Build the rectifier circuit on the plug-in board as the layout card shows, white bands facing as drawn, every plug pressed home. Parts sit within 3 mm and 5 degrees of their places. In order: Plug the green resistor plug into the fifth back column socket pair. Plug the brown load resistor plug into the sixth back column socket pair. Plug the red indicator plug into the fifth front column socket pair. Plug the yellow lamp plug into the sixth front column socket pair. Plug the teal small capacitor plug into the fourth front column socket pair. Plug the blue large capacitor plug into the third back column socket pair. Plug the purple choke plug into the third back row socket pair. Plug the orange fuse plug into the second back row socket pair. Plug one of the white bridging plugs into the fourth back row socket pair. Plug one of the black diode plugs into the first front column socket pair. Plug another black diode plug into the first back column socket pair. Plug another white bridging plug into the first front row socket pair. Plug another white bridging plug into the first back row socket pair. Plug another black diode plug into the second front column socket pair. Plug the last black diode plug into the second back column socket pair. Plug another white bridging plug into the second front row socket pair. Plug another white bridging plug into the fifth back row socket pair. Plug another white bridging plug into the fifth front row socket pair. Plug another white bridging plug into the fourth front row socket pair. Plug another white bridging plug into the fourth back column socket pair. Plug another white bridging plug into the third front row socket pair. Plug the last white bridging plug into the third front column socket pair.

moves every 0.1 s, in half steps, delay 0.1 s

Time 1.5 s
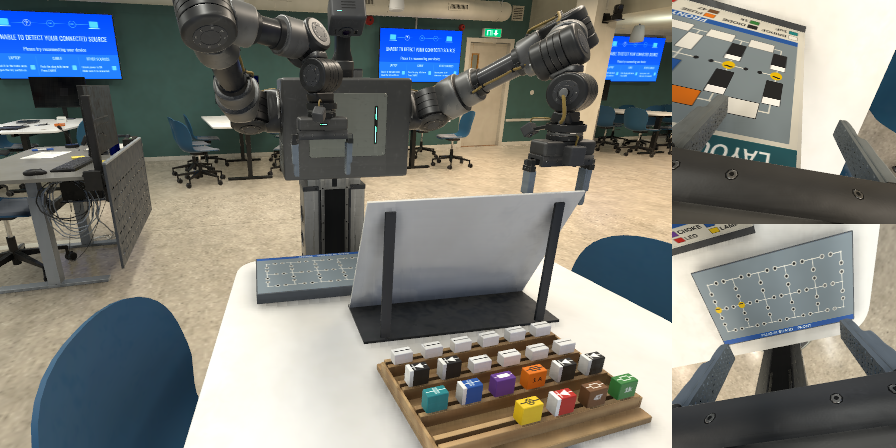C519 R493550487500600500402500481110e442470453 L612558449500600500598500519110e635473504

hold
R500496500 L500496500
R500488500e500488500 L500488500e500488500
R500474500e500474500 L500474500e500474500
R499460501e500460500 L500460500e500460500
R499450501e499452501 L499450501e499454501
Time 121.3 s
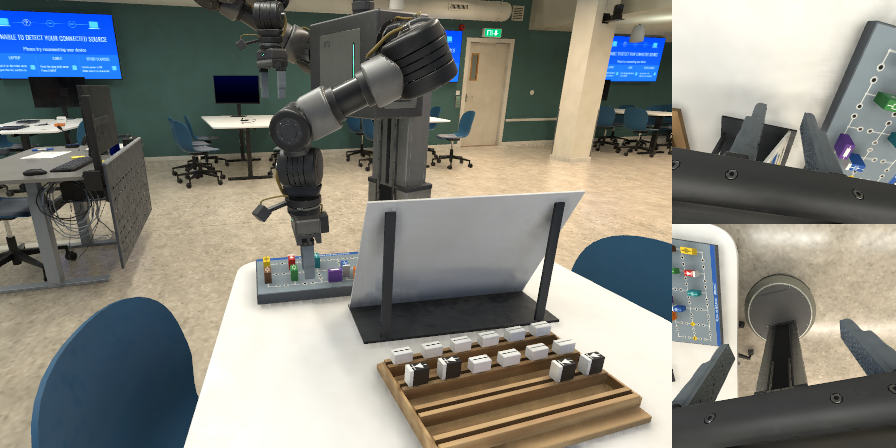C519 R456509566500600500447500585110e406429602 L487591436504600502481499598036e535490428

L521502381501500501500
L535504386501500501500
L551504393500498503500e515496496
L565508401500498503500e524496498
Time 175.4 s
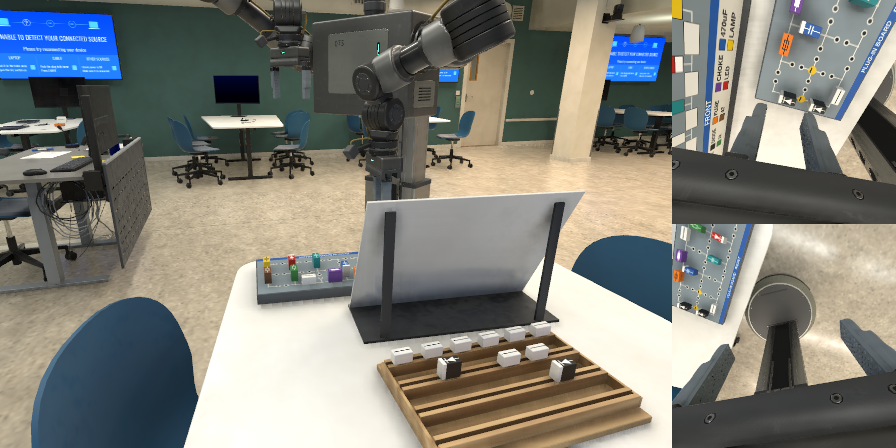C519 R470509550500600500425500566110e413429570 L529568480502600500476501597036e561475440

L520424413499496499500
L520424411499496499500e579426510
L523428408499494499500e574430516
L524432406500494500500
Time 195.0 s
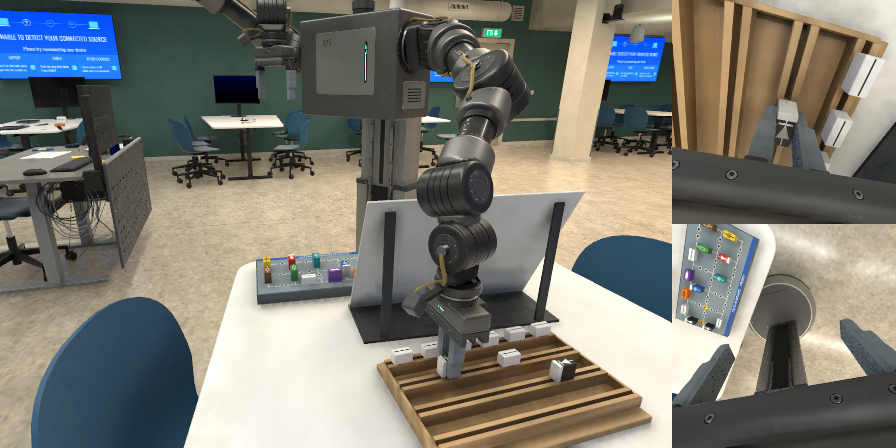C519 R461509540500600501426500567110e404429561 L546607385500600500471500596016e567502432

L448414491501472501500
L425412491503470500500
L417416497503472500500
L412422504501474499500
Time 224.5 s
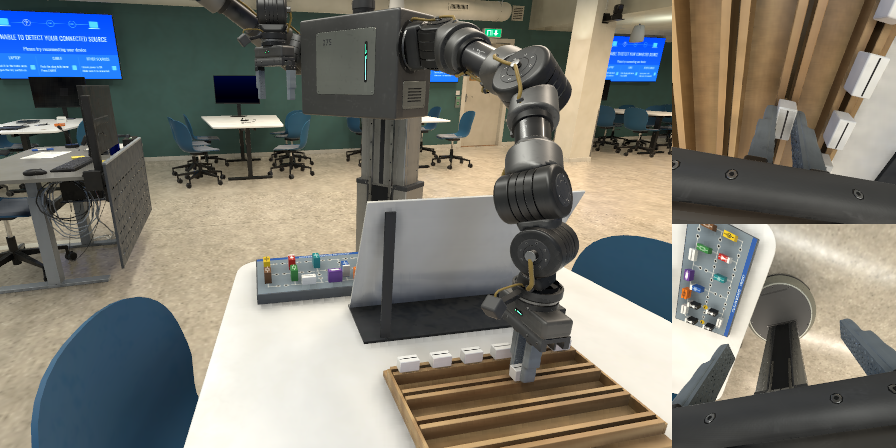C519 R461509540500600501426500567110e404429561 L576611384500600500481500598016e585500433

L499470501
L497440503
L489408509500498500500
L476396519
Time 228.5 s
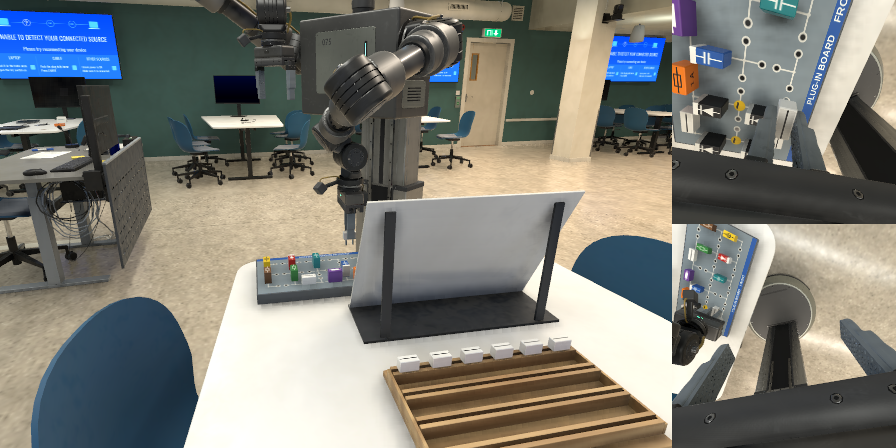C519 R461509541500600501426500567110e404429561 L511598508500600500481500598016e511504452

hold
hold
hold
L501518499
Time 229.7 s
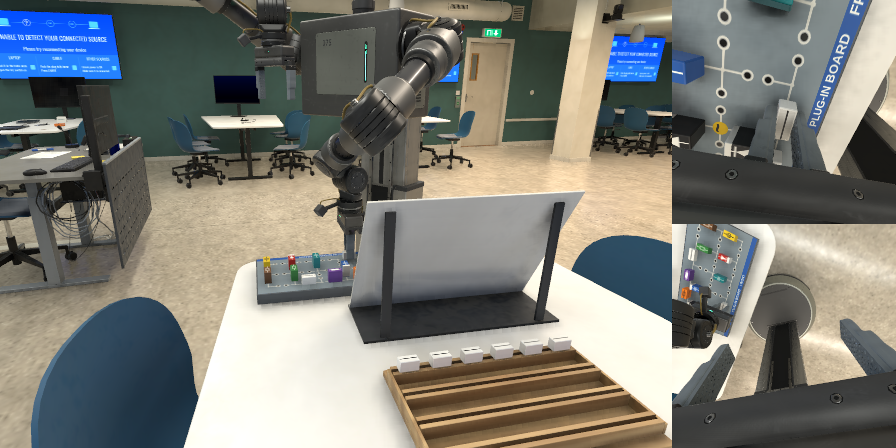C519 R461509541500600500426500567110e404429561 L511612508500600500482500598016e519517452

L501520499
L501522499
L501518499
L501508499
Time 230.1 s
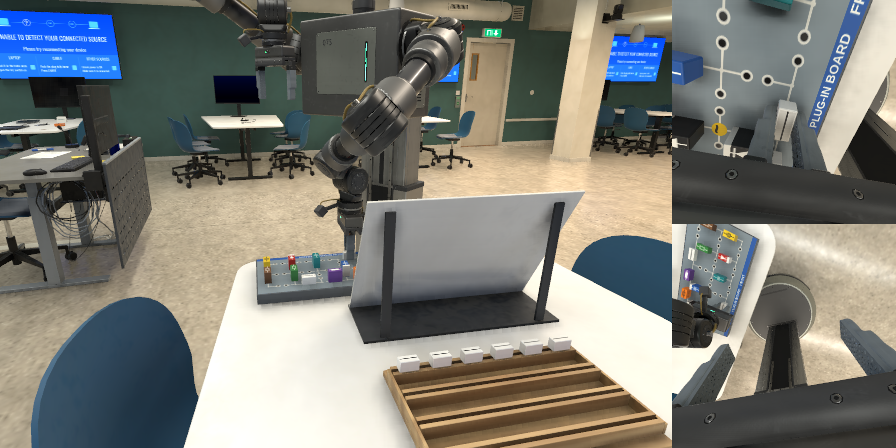C519 R461509541500600500426500567110e404429561 L511613508500600500482500598017e520518452

L501496499
hold
L501494499
hold
hold
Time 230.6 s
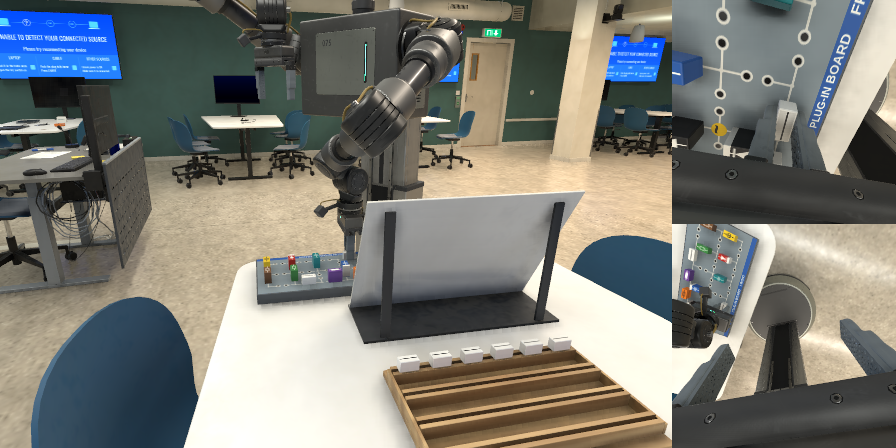C519 R461509541500600501426500567110e404429561 L511613508500600500482500598016e520518452

L501494499500500500520
hold
hold
hold
hold
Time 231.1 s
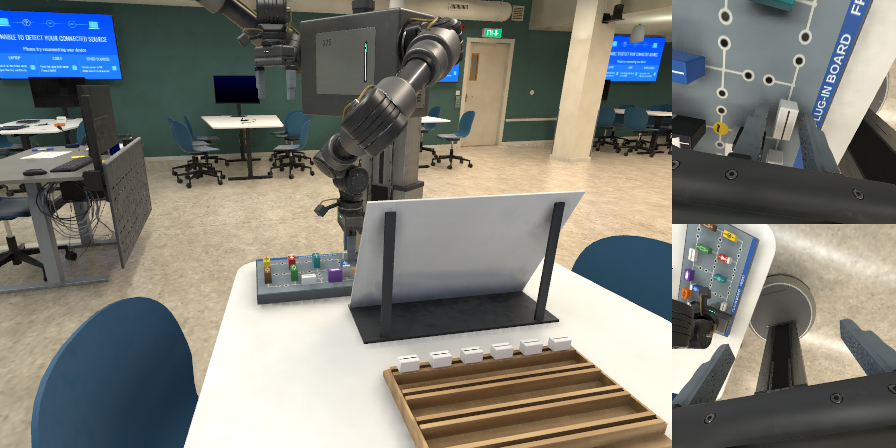C519 R461509541500600501426500567110e404429561 L511612508500600500482500598036e520517452

hold
L497486497
L496460490
L490436473
L481422448500500503500
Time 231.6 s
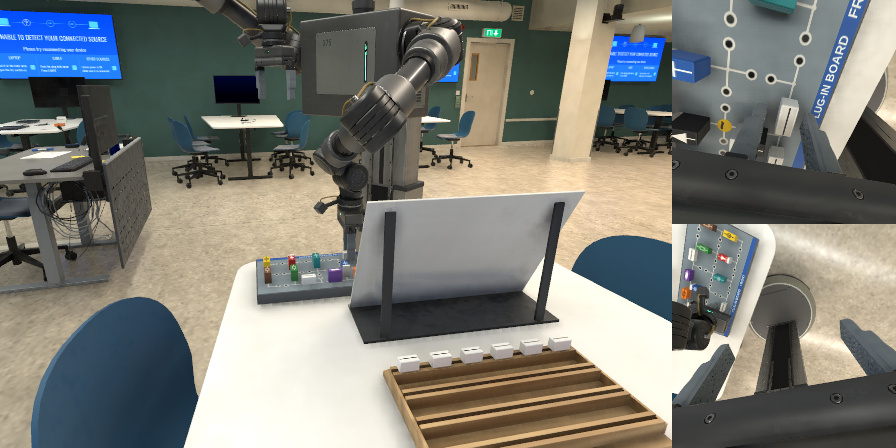C519 R461509540500600501426500567110e404429561 L511609507500600500482500598036e519515451

L473416427501500504500
L473418416501502504500
L475422411501502504500
L476426410501502504500e567408454
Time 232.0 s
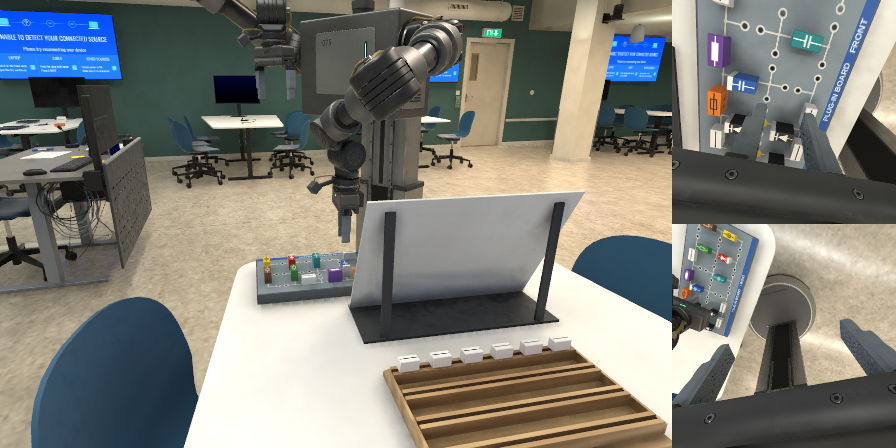C519 R461509541500600501426500567110e404429561 L506592494497600501483499598036e525498441

L474428408e569416461
L476430404500502503500e570426471
L477434403e568436476
L480438400e561438483
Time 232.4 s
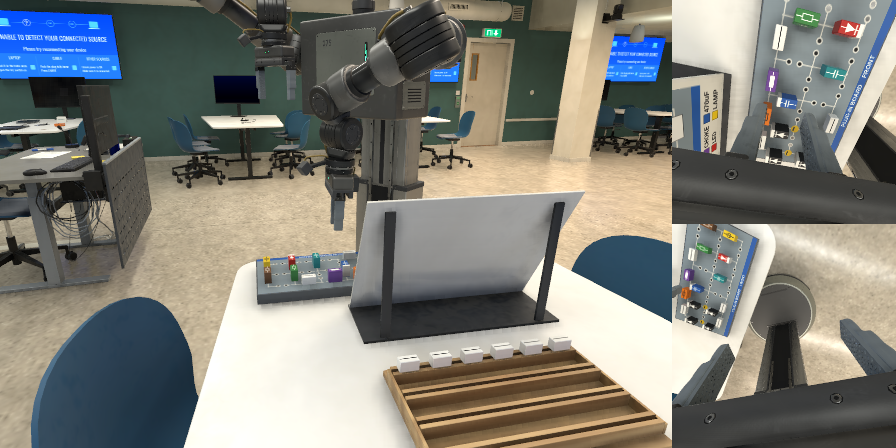C519 R461509541500600501426500567110e404429561 L501578476495600501484498599036e539481433

L481444398501500501500e555448489
L484444393
L486448391500502500500
L490454390
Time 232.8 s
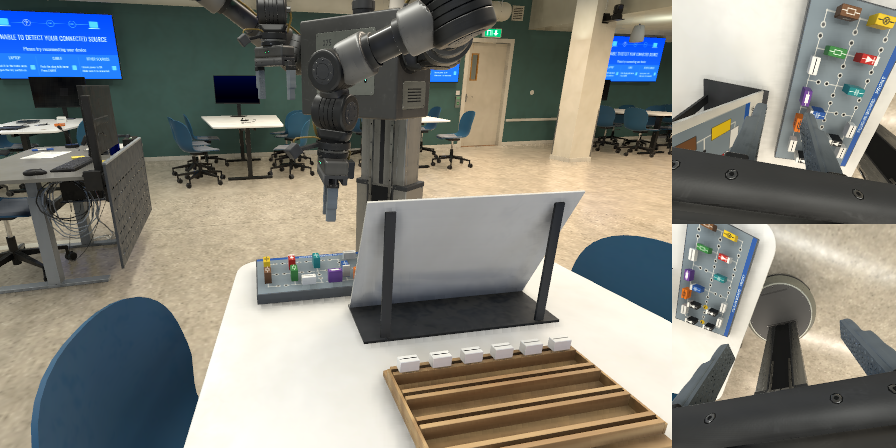C519 R461509540500600500426500567110e404429561 L497566455494600502484497599036e551470430

L493460387
L495464384499500499500
L501474384497502497500
L507480381
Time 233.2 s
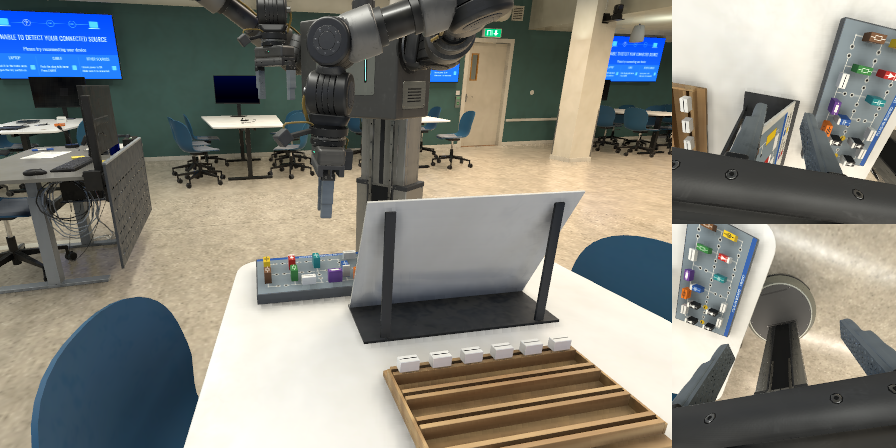C519 R461509541500600501426500567110e404429561 L495558433494600502485497599036e556465430

L515490381496500496500
L522500379497500494500e473494505
L534516385496500493500
L542528390496500493500
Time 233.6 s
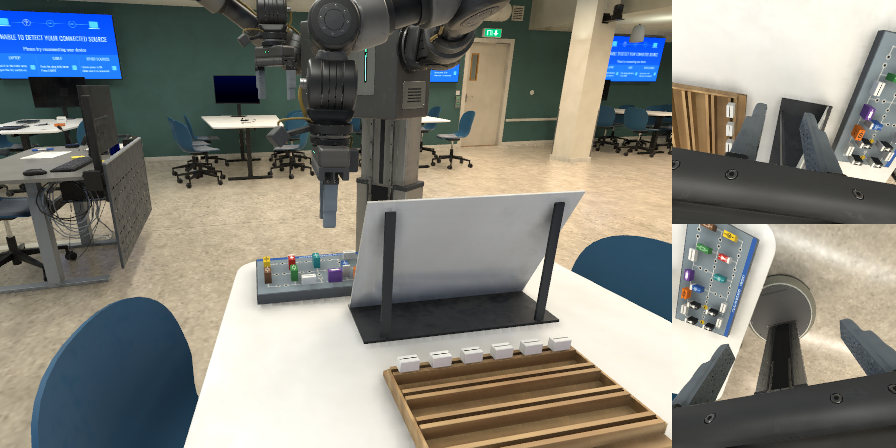C519 R461509541500600500426500567110e404429561 L498555409497600501486498599036e553463430

L556546407496498493500
L567560423497498494500
L577574446499498496500e517562491
L582584470497496497500
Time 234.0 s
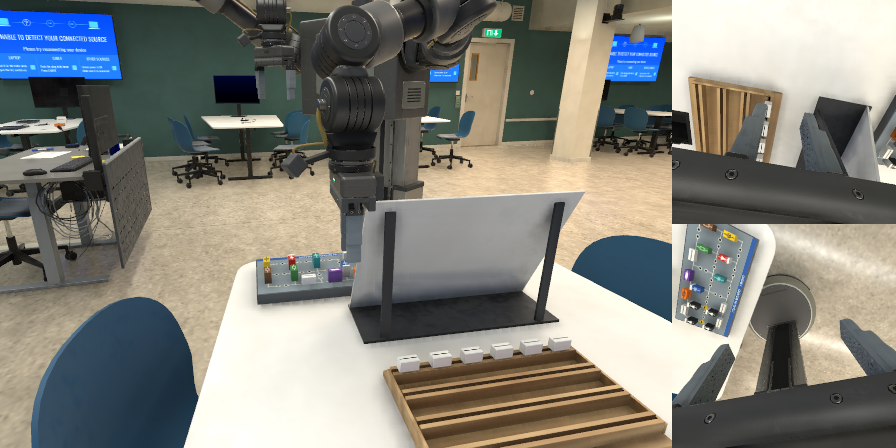C519 R461509541500600500426500567110e404429561 L508563390501600500485501599036e548469430

L582590493499496499500
L572594509499496501500
L560598519500496503500
L544600521501496504500
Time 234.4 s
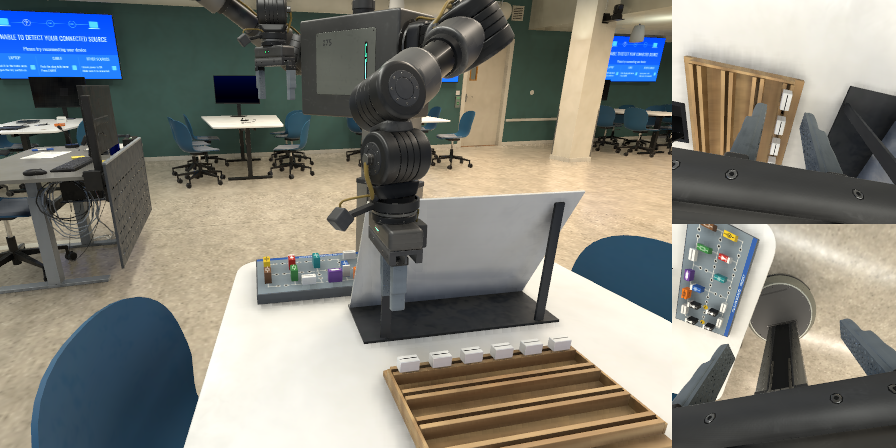C519 R461509540500600501426500567110e404429561 L524580386502600499483501599036e557481429

L527592518
L513576510
L504550504499500501500
L501524501
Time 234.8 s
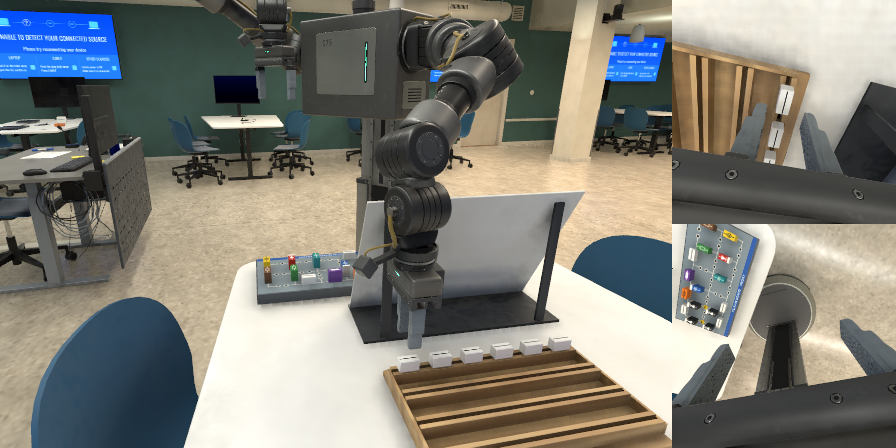C519 R461509540500600501426500567110e404429561 L530598390501600500481500598036e561492430

hold
hold
hold
L500518503
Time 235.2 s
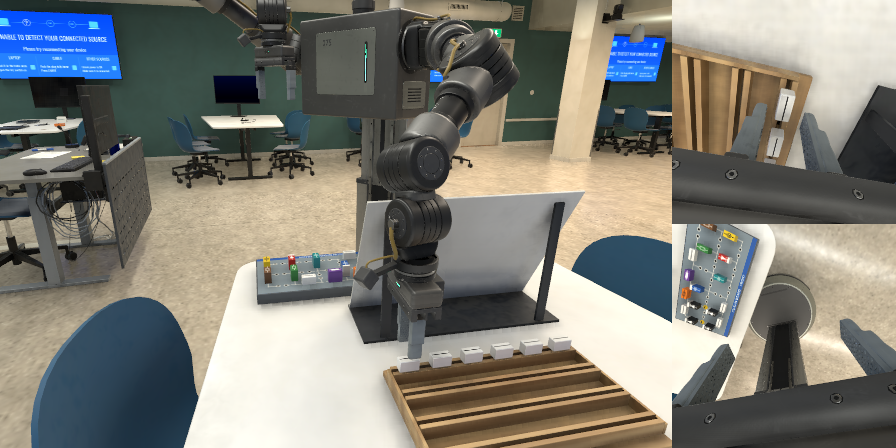C519 R461509541500600501426500567110e404429561 L531601390500600500481500598036e561494430

L500538503
L500546503
L500540500
L500524500
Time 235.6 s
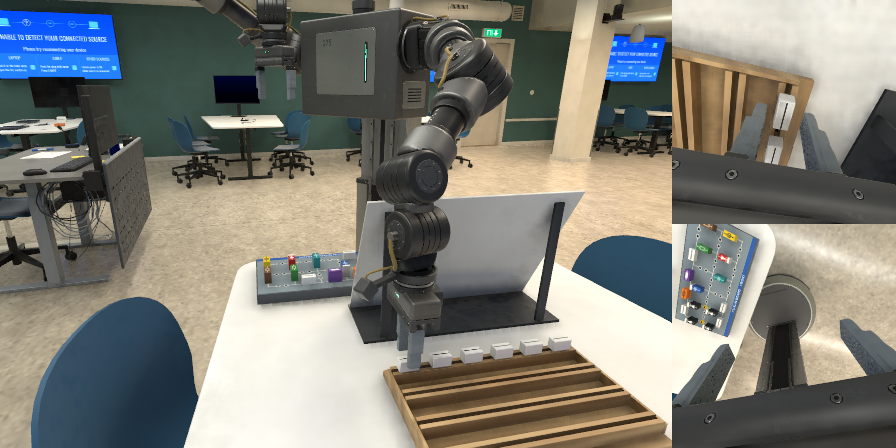C519 R461509540500600501426500567110e404429561 L531608390500600500481500598036e557501432

hold
hold
L500500503500500500464
hold
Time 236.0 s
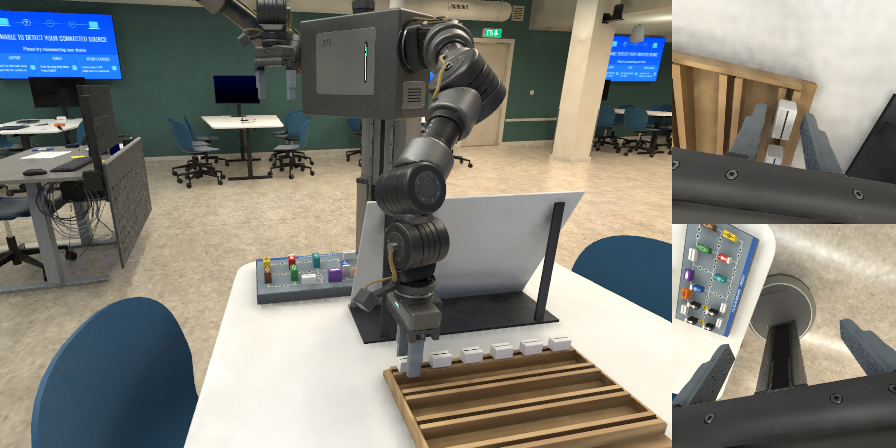C519 R461509541500600501426500567110e404429561 L531610390500600500481500598036e557502432

L500500500
hold
hold
hold
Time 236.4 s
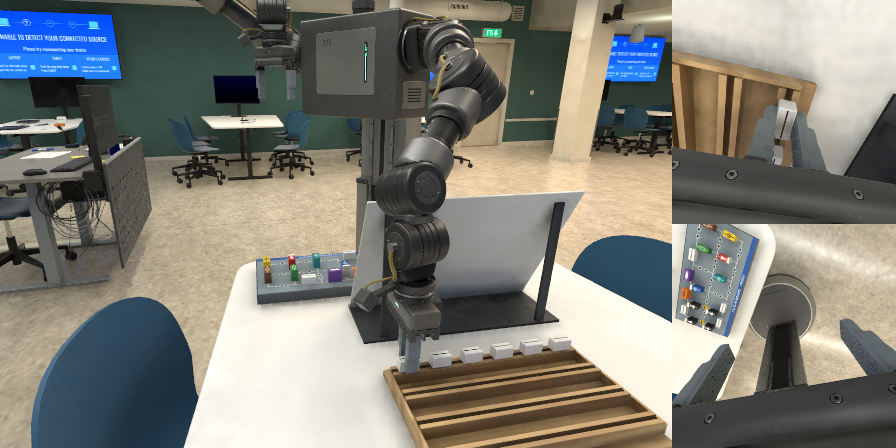C519 R461509540500600501426500567110e404429561 L531610390500600500481500598016e557502432

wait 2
L500474500
L494448500
L470428491
L440428487
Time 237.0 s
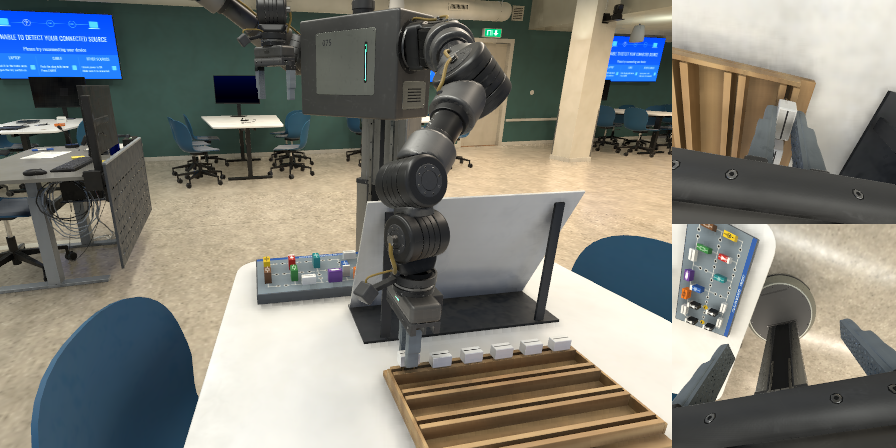C519 R461509540500600501426500567110e404429561 L530604390500600500481500598016e559495430

L412442490
L397460500501502501500
L394480523
L400488543500502500500
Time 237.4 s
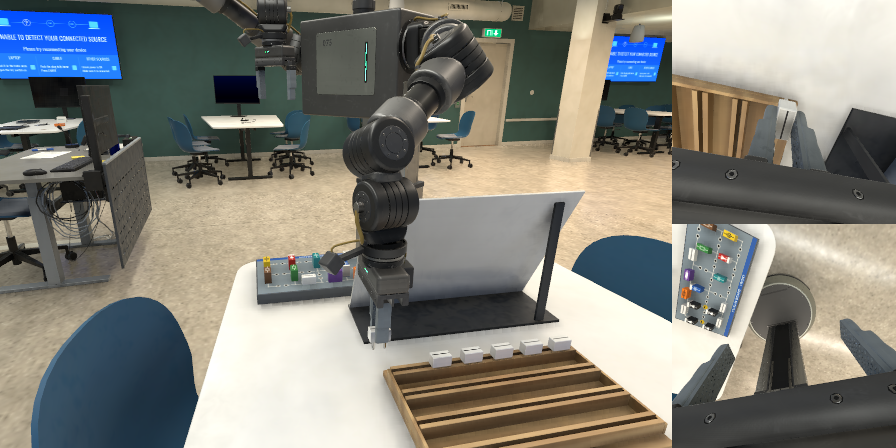C519 R461509541500600501426500567110e404429561 L515594389499600500482500598016e548492432

L412492565
L423494579
L431496592500502500500
L441498599
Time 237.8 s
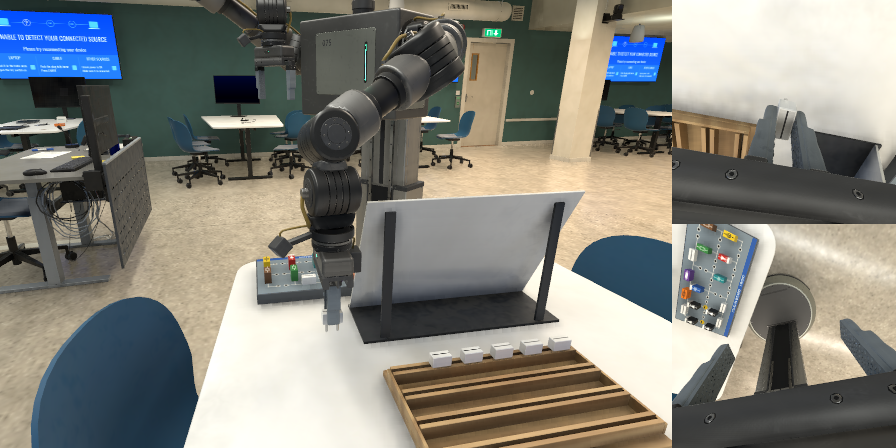C519 R461509541500600501426500567110e404429561 L497592400499600500482500598016e539491434

L451498600
L454498603
L458498607
L459500608
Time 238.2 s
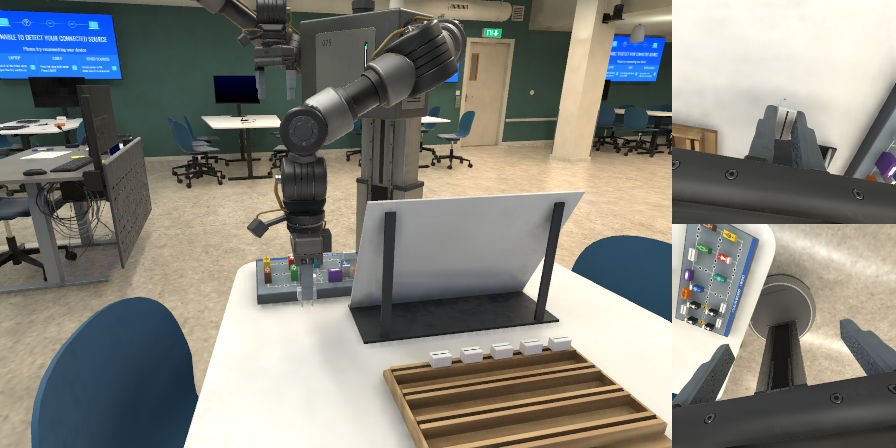C519 R461509540500600501426500567110e404429561 L486592419500600500483500599016e537490434

L461502610e465504513
L462502605501498499500
L462502608
L465506605
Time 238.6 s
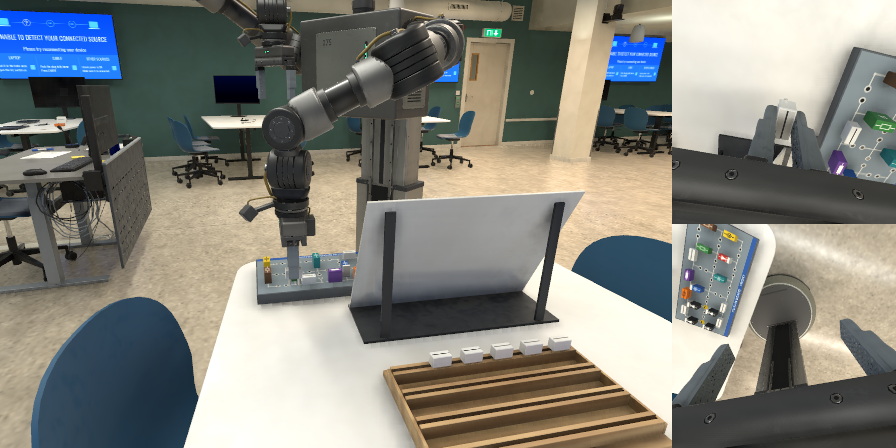C519 R461509540500600501426500567110e404429561 L478592441500600500483500599016e530491437

L466510601
L469516592500498500500
L476522571
L482526550
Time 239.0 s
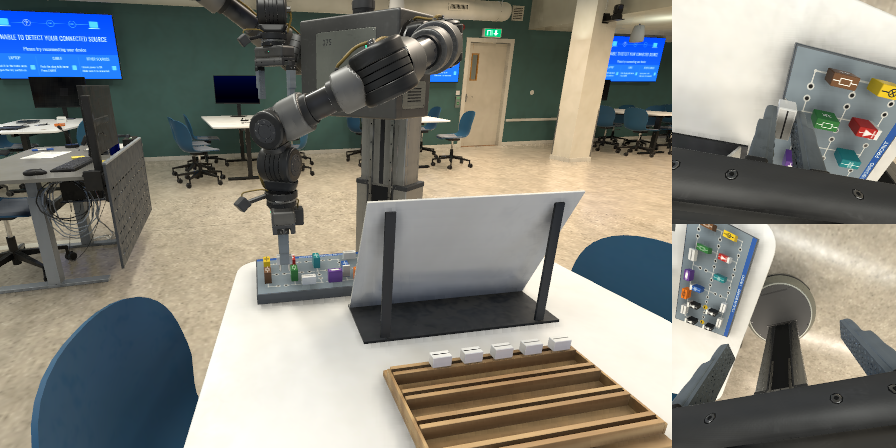C519 R461509541500600501426500567110e404429561 L472594461500600500482500598016e521495442

L490518524
L496508507
hold
hold
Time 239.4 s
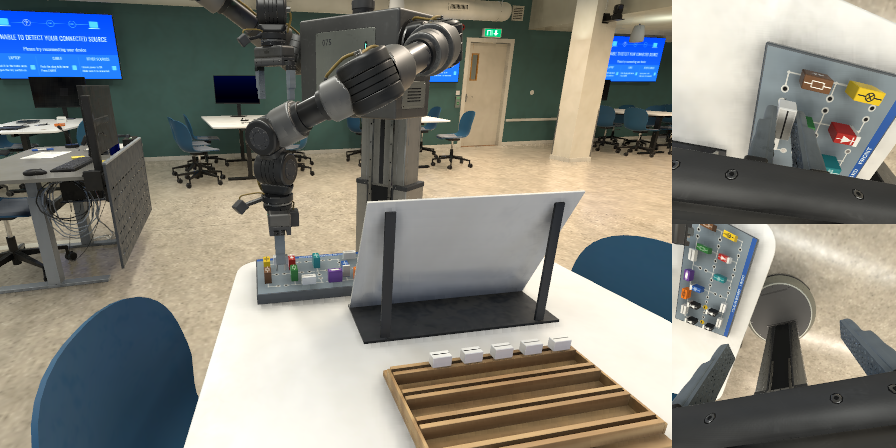C519 R461509541500600501426500567110e404429561 L469598468500600500481500598016e517499445

hold
L500516500
L501536499
L503552500
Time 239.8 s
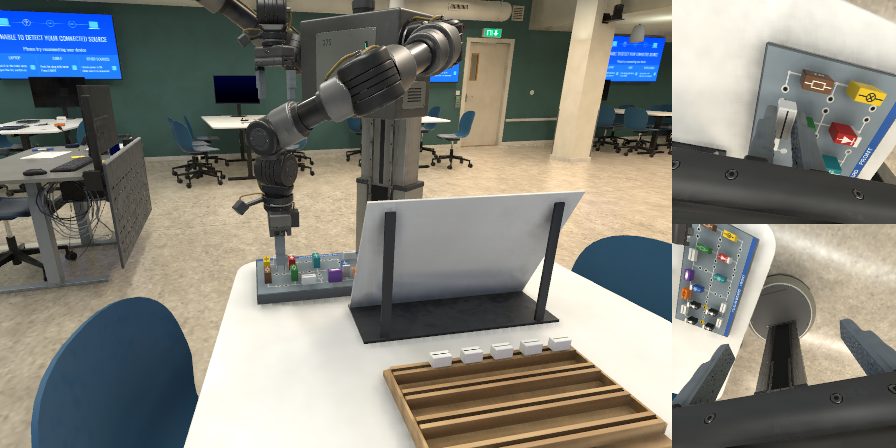C519 R461509541500600501426500567110e404429561 L469599467500600500481500598016e517499445

L501554499
L501548501
L499536501
L501528499
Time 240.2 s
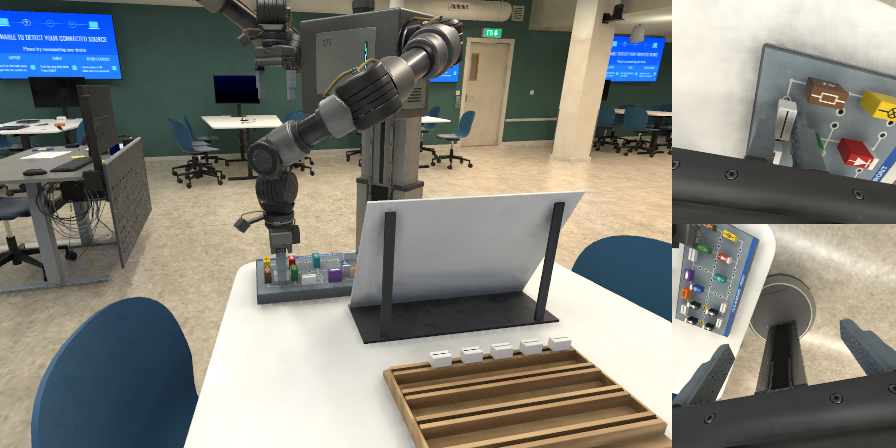C519 R461509541500600501426500567110e404429561 L469609467500600501482500598016e516506448

L501522499
L500516500
L501518499
L501520499
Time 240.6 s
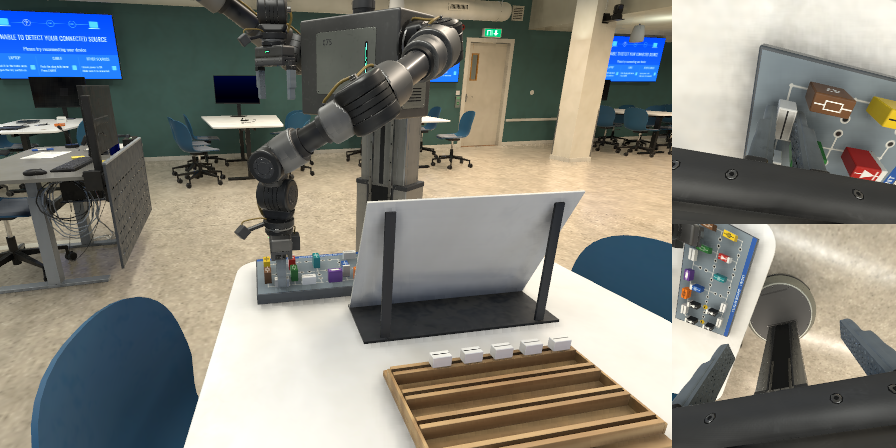C519 R461509541500600500426500567110e404429561 L469612467500600500481500598016e516508449

L501518499
L501508499
L501500499
L501498499
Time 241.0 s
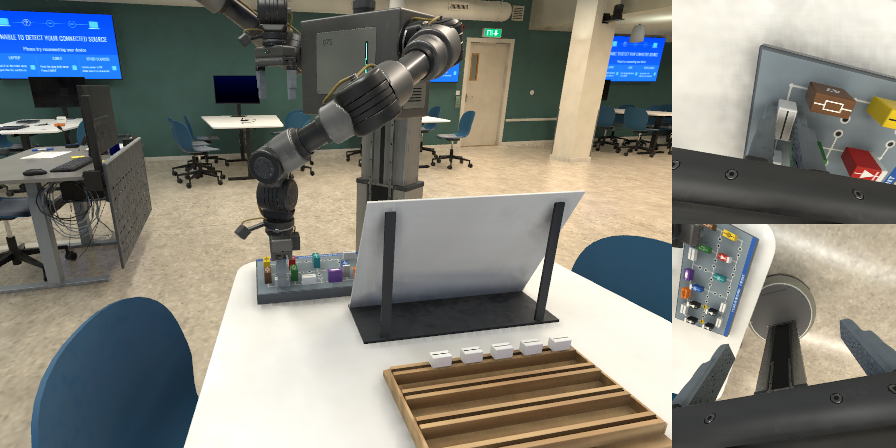C519 R461509541500600500426500567110e404429561 L469612467500600500481500598016e516508449

hold
hold
L501496499
L500494500
